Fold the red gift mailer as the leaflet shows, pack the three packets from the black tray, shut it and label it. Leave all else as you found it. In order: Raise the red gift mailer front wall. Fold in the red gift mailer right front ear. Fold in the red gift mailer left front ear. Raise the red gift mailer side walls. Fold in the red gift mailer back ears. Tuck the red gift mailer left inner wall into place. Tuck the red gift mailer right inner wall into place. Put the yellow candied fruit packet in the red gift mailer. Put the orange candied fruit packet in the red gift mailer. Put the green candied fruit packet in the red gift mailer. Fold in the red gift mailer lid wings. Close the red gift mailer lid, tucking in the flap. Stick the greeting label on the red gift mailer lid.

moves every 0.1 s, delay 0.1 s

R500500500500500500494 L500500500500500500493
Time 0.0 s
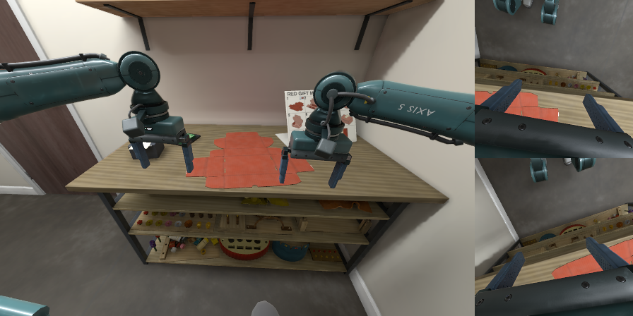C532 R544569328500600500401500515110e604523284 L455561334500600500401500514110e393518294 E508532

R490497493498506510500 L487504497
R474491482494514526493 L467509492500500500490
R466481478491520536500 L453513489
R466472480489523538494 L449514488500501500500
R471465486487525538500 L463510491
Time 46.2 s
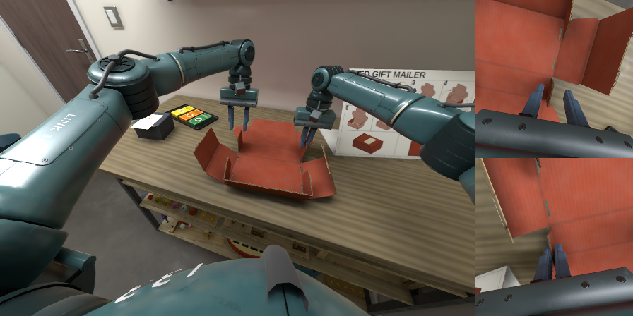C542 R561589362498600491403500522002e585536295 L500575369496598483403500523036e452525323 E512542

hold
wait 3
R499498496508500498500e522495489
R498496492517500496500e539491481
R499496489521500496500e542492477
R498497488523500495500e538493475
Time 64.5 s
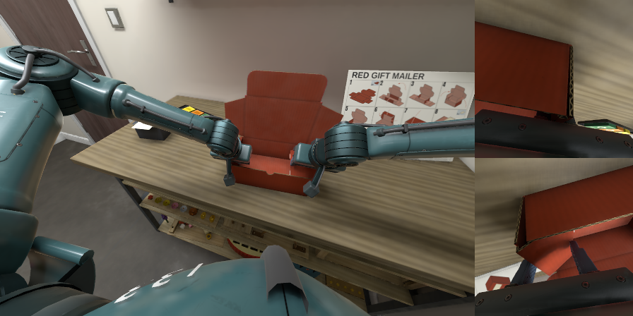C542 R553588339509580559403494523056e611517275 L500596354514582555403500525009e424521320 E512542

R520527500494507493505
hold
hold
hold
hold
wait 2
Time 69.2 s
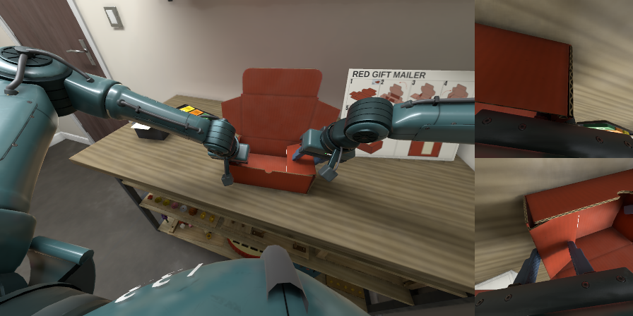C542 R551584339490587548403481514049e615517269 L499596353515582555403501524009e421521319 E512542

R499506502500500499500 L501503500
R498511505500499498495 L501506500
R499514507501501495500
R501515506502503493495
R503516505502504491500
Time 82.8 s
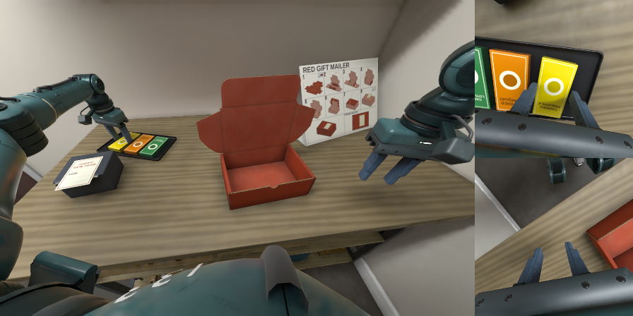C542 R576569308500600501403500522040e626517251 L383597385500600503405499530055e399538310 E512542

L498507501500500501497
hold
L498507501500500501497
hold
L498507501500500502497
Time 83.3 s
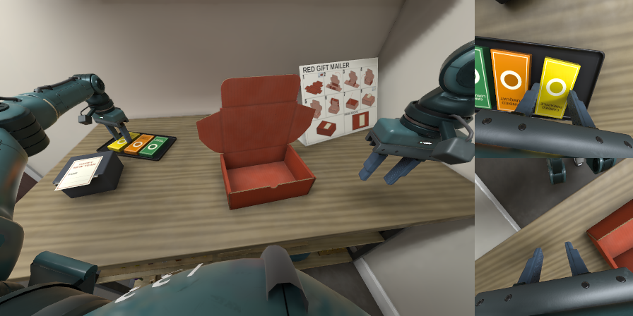C542 R576569307500600501403500522040e626517251 L383597385500600503405499530050e399539310 E512542

hold
L497507501500500501497
hold
L497507501500500501497
hold
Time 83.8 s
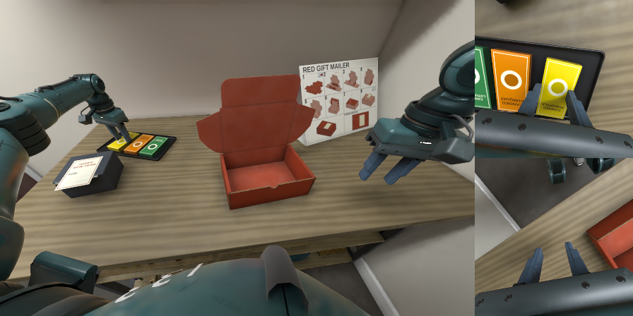C542 R576569308500600501403500522040e626517251 L383597385500600503405499530042e399539310 E512542

L498507500500500502497
hold
L497507500500500501497
hold
L497507500500500501497
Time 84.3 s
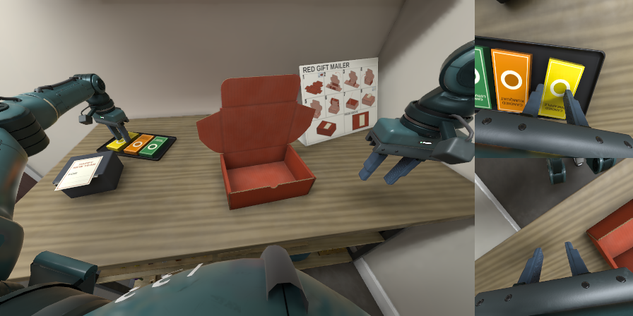C542 R576569307500600501403500522040e626517251 L383597385500600503405499530036e399538310 E512542

hold
L497507500500500501497
hold
L497507500500500501497
hold
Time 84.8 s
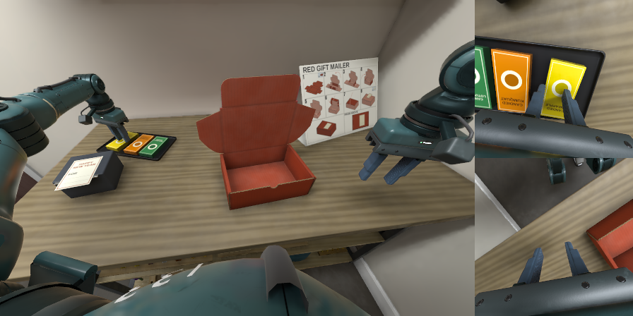C542 R576569307500600501403500522040e626517251 L383597385500600503405499530028e399538310 E512542

L497507500500500501497
hold
L497507500500500501497
hold
L497507500500500501497
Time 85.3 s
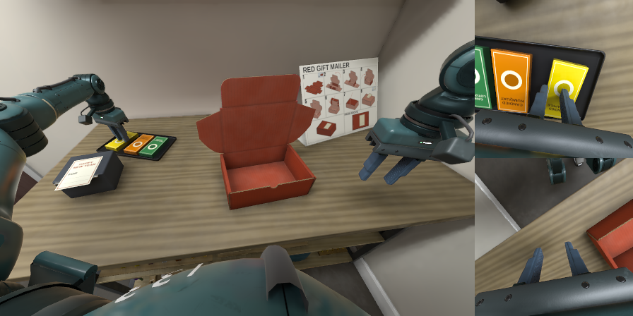C542 R576569307500600501403500522040e626517251 L383597385500600504405499530023e398538310 E512542

hold
L497507500499500501497
hold
L498507500500500501497
hold
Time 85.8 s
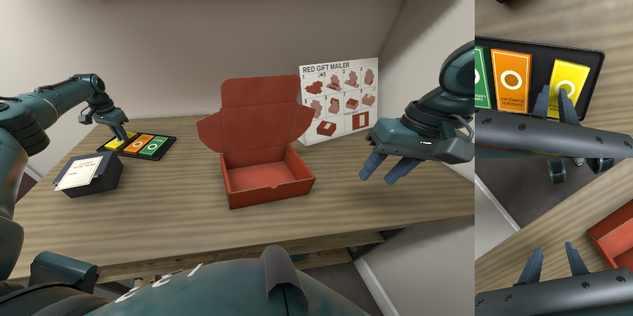C542 R576569307500600501403500522040e626517251 L383597385499600503405498530015e399538310 E512542

L497507500500500501497
hold
L497507500500500501497
hold
L498507500499500501497
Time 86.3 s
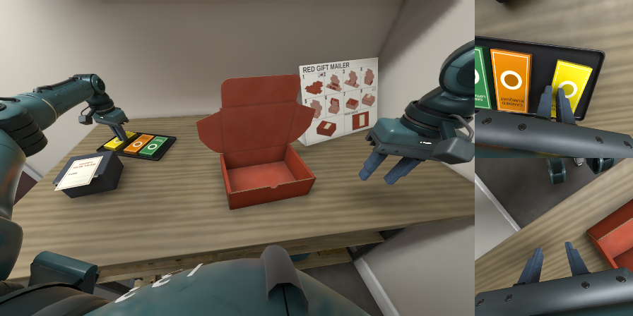C542 R576569307500600501403500522040e626517251 L383597385499600504405498530009e398538310 E512542

hold
L498507500500500500497
L498504500
L497496500
L497488500500500501513
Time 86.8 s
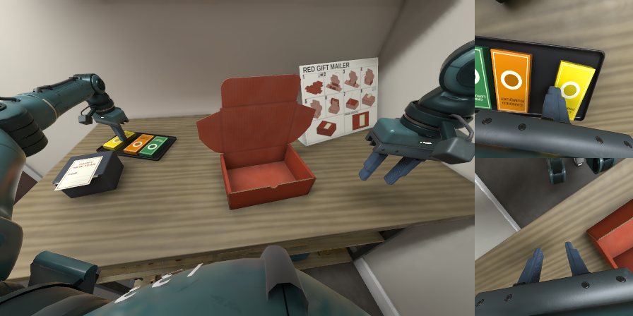C542 R576569307500600501403500522040e626517251 L383597385499600503405498530000e399538309 E512542

L498487501
L497492501501500501526
L495497501502500501500
L495498501502500501522
L495497501502500501500
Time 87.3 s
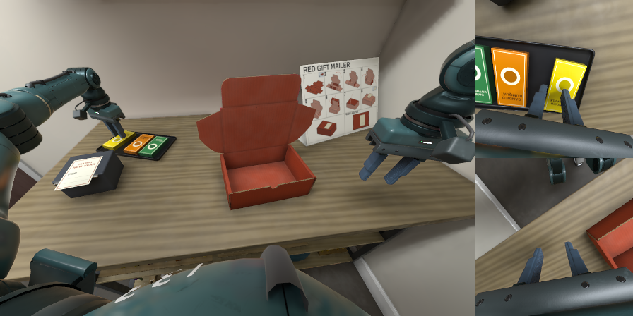C542 R577568307500600500403500522040e626517251 L381592385497600505405496530030e398536309 E512542

L496497501502500501517
L495497501
L495497501502500500517
L496497501502501501500
L496497501
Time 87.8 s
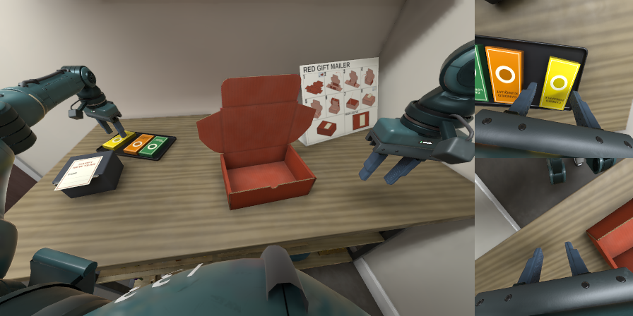C542 R577568307500600500403500522040e626517251 L378591385496600508405494530065e396536307 E512542

hold
hold
L500502500501500500500
L498508501502500501500e496499497
L497514502503500502500
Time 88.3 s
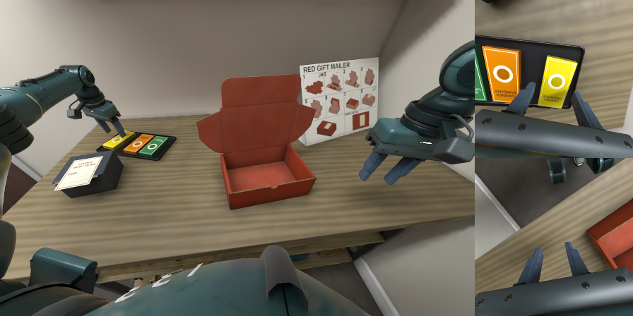C542 R577568307500600500403500522040e626517251 L377591386495599510405492531065e396536307 E512542

L498517503
L498517502
L499512502
L500507501
hold
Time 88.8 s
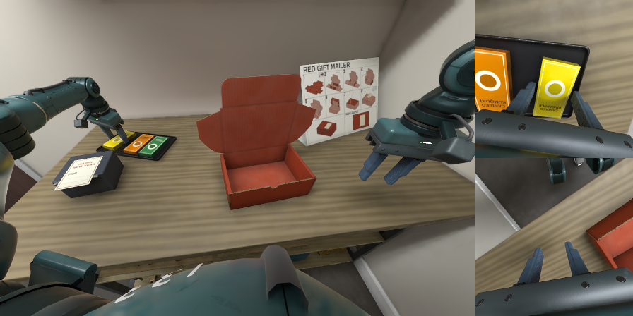C542 R577568307500600500403500522040e626517251 L376598387494599512405490531065e396538307 E512542

hold
L500500500500500500497
hold
hold
L500500500500500500497
hold
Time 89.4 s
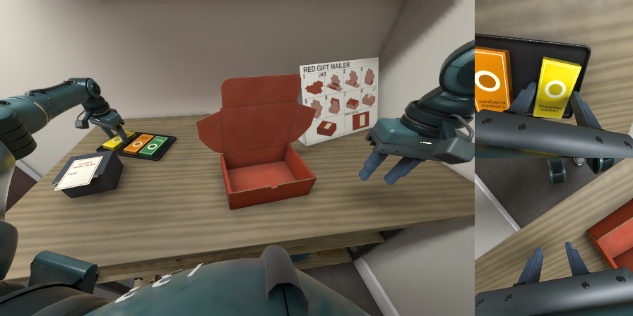C542 R577568307500600500403500522040e626517251 L376599387494599512405490531059e396538307 E512542

L500500500500500500497
hold
L500500500500500500497
hold
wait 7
L503473499
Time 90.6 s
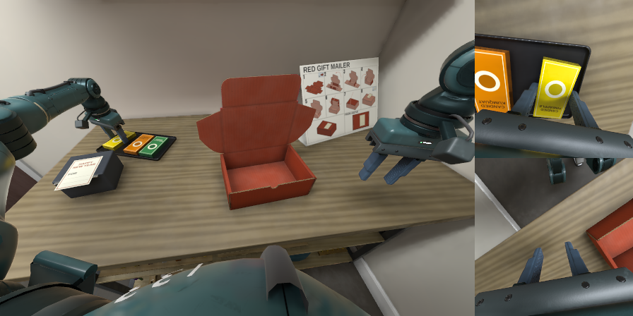C542 R577569307500600500403500522040e626517251 L376599387494599512405490531056e396538307 E512542

L508448496
L519446486501499500500
L527462476500497500500
L534476468500496500500e475490472
L542487462500495499500e477495472
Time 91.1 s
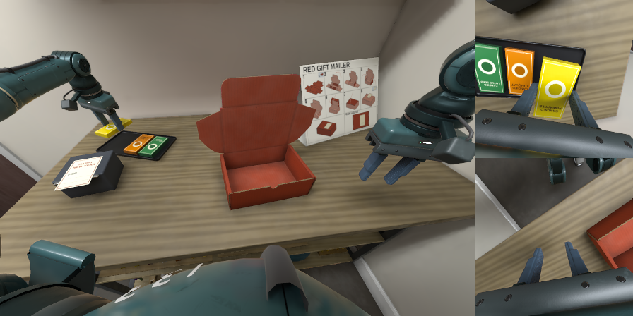C542 R577569307500600500403500522040e626517251 L384579381493599513405490529056e389531300 E512542

L546494458499495499500
L548497456499495500500
L549498456499495500500
L549499455499494499500
L549498455499494499500
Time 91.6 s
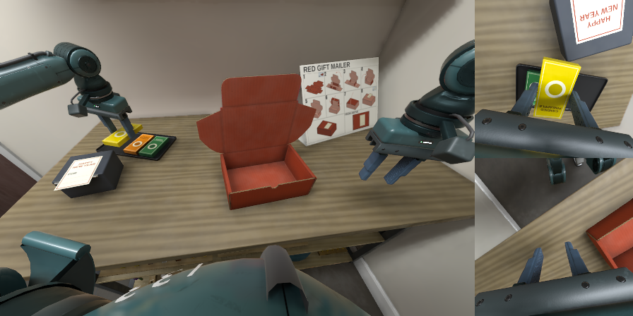C542 R577568307500600500403500522040e626517251 L408575360492599512403489520056e379531287 E512542

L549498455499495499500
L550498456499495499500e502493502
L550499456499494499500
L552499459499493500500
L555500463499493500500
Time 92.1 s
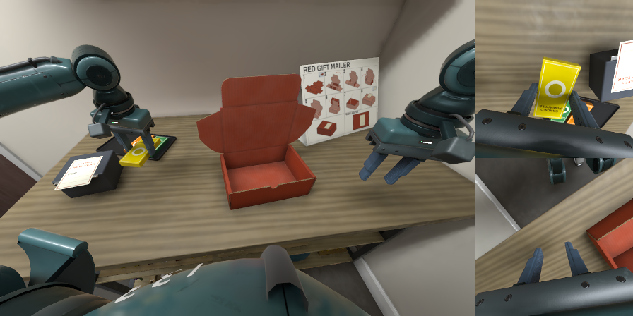C542 R577568307500600500403500522040e626517251 L434574336491599512401490510056e379529286 E512542

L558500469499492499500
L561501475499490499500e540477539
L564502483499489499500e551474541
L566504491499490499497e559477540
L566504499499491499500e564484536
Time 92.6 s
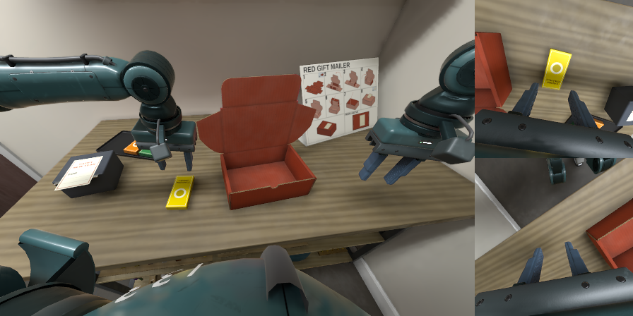C542 R577568307500600500403500522040e626517251 L468573321489599510401490491054e403516308 E512542

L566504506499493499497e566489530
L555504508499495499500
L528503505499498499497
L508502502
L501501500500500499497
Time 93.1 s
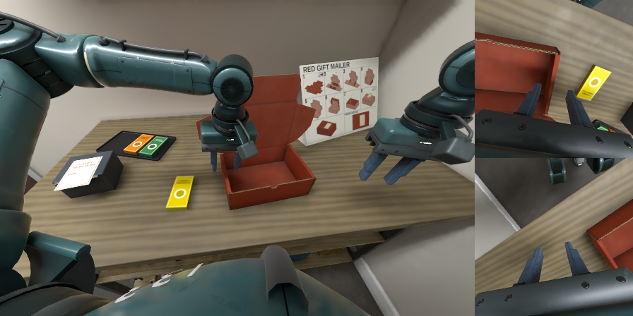C542 R576569307500600500403500522040e626517251 L492575323488599509402490483045e424513317 E512542

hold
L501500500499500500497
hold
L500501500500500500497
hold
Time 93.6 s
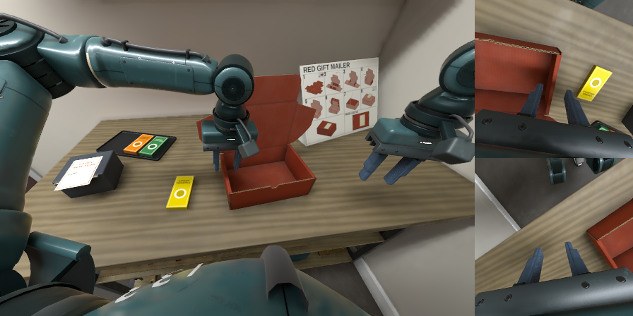C542 R577569307500600500403500522040e626517251 L493575324489599508402490483039e424513317 E512542

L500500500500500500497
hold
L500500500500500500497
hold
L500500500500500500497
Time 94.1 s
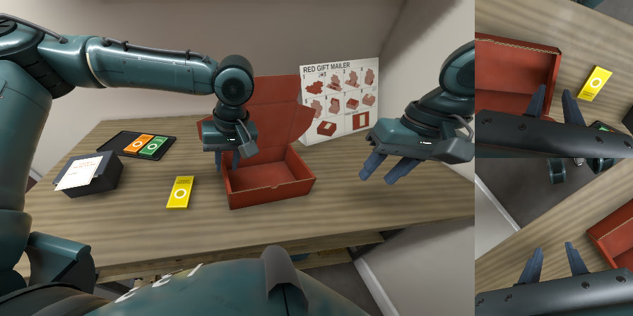C542 R577569307500600500403500522040e626517251 L493575324489599508402490483030e424513317 E512542

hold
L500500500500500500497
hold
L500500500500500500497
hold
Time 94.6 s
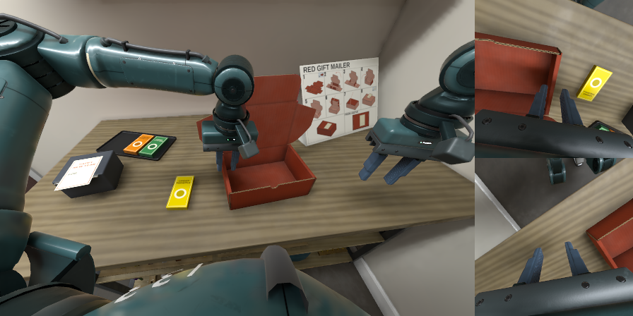C542 R577569307500600500403500522040e626517251 L493575324489599508402490483024e424513317 E512542

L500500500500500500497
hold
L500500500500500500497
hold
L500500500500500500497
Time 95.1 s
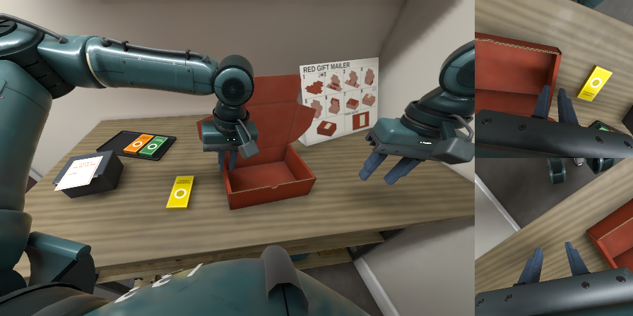C542 R577569307500600500403500522040e626517251 L493575324489599508402490483015e424513317 E512542

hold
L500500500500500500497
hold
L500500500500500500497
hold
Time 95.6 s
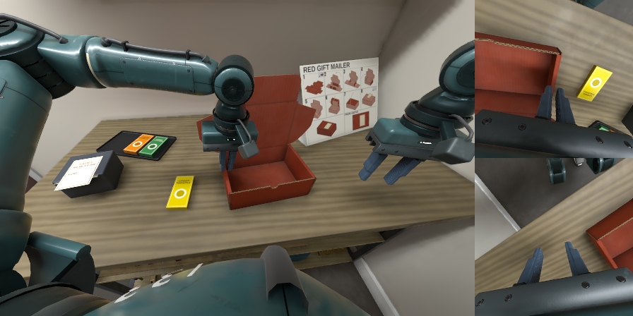C542 R577569307500600500403500522040e626517251 L493575324489599508402490483004e424513317 E512542

hold
L487500500500500500512
L473500500500500500525
L467499500
L468499500500500500529
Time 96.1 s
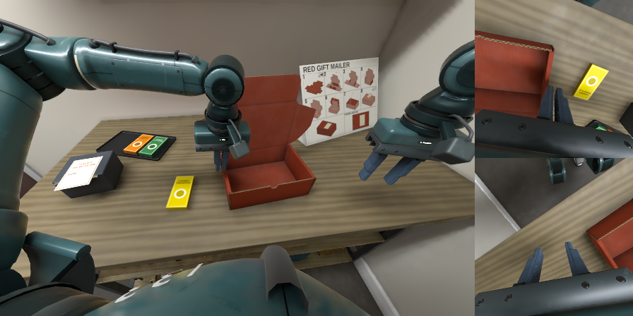C542 R577569307500600500403500522040e626517251 L487575324489599508402490483009e419514315 E512542

L469499500
L469499500500500500523
L469500500
L469503500499501500518e472507482
L472511499498503498500e472511481
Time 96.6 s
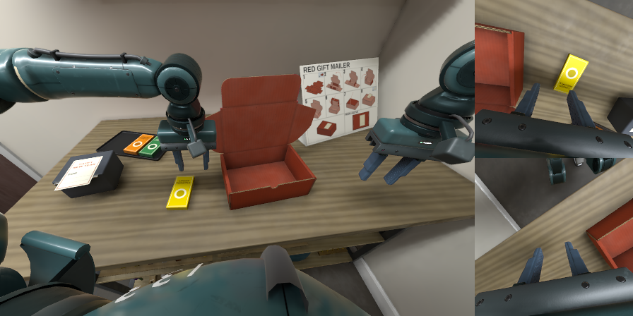C542 R577569307500600500403500522040e626517251 L470575323489599508402491483050e402518308 E512542

L476520499497506496513
L482531499495509494500
L489536498494510493500
L495524499496507495500
L498508500
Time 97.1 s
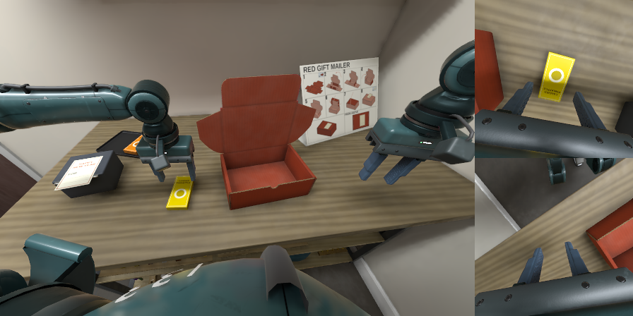C542 R577568307500600500403500522040e626517251 L459587323498600502400499495072e388528299 E512542

hold
hold
L500509499
L500519499
L500523499
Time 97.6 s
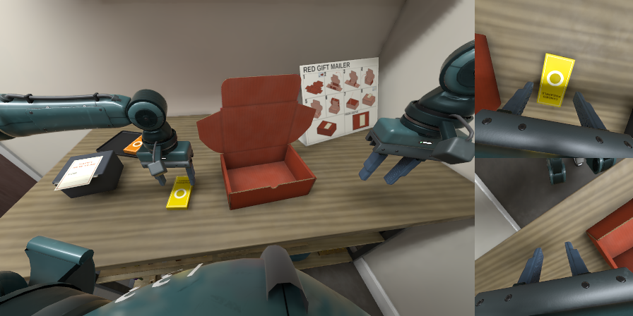C542 R577568307500600500403500522040e626517251 L458591323500600501400500498072e387530298 E512542

L500521499
L500515499
L500509499
hold
L500501500
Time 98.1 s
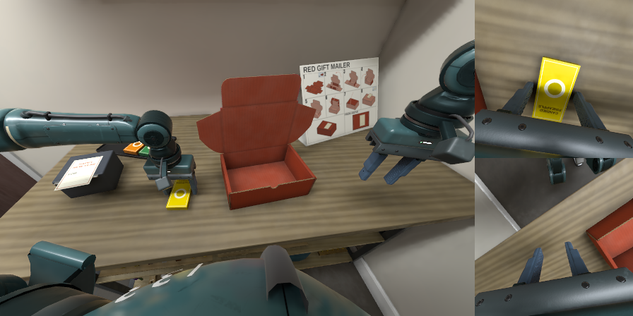C542 R577568307500600500403500522040e626517251 L458600322500600501400500498072e388533299 E512542

L500500500499500500497
hold
L500500500500500500497
hold
L500500500500500500497
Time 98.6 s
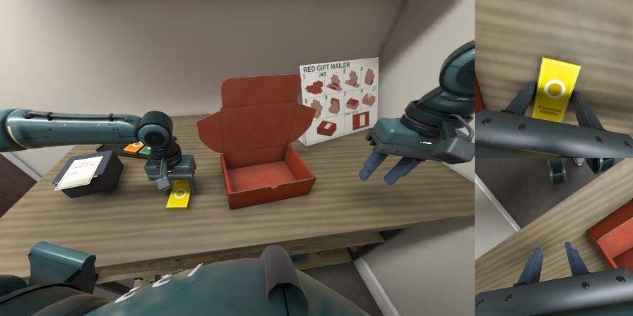C542 R577568307500600500403500522040e626517251 L458600322500600500400500498066e388533299 E512542

hold
L500500500500500500497
hold
L500500500500500500497
hold
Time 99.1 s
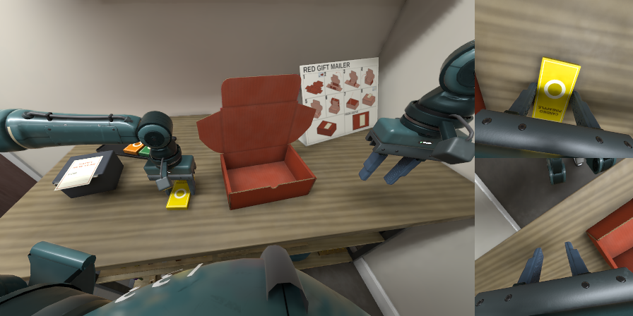C542 R577568307500600500403500522040e626517251 L458600322500600500400500498060e388533299 E512542

L500500500500500500497
hold
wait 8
L504474495500497500500e501487499
L509448491500494500500e503477499
L519440492500493500500e511473506
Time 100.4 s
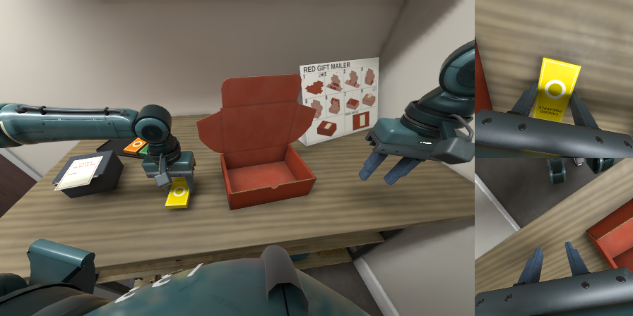C542 R577569307500600500403500522040e626517251 L460590320500600500400500493056e388529299 E512542

L530449497500493500500e525474517
L545467505500494500500e540475528
L556484511500496500500e552479533
L561496516500497500500e558487533
L562502517e560492528
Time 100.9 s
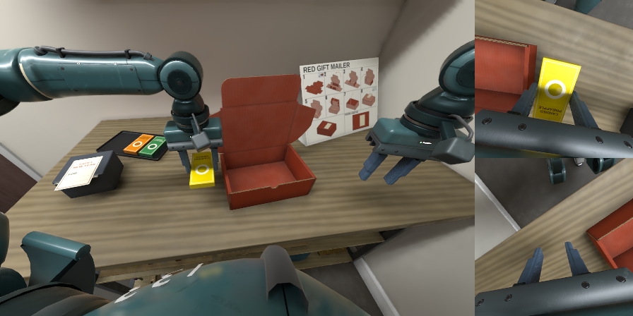C542 R577569307500600500403500522040e626517251 L481574323500600500401500484056e404518309 E512542

L562504517500498499500e562496523
L562504518e562500518
L562504518500498499500e562500512
L562504518
L562503518501498500500
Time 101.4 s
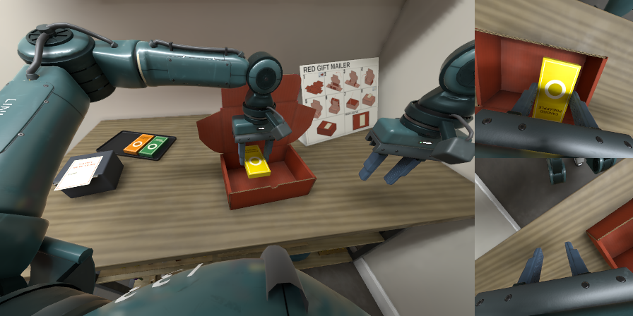C542 R577569307500600500403500522040e626517251 L515576332500600499402500480056e437516320 E512542

L557503517
L536502511
L512501505
L500500503
L499500501500500499500
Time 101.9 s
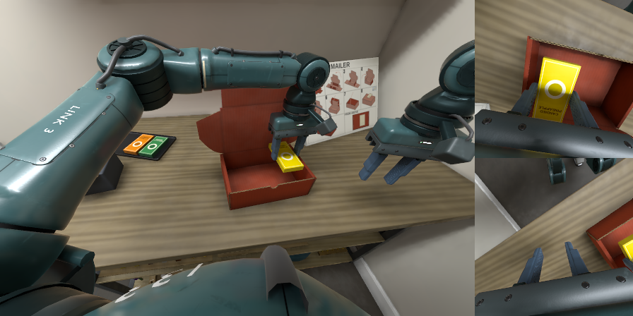C542 R577568307500600500403500522040e626517251 L534577337499600500402499479056e462519320 E512542

L500502501
L500513501
L499526501
L499532501e500512503
L500532501
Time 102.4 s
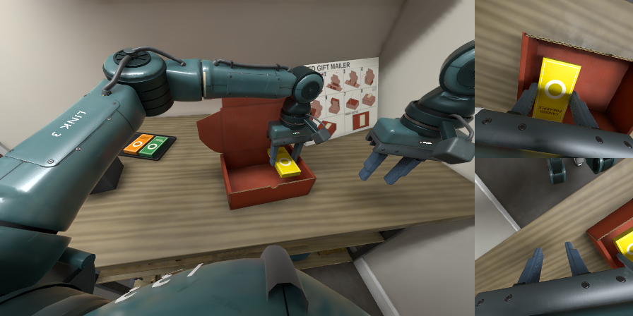C542 R577569307500600500403500522040e626517250 L534587338500600500402500479056e461524321 E512542

L501531501
L500530501
L500520501
L500510500500499500505
L500504500
